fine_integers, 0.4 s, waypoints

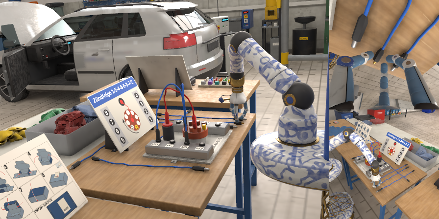R 383 -426 854, 2 -8 -100, 1 -100 8, 26, tips 0 -36 146, 12 7 147, -12 7 146. Base. Camera -21 1356 1496, 40 -86 -30, -91 -40 -9
38262,-42612,85419,30620,135,240,2611,0,-3586,14634,1199,687,14676,-1169,672,14649,0,0,0

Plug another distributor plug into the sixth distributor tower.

38250,-42799,83328,30617,136,244,2584,0,-3605,14637,1205,724,14651,-1130,630,14645,0,2,0
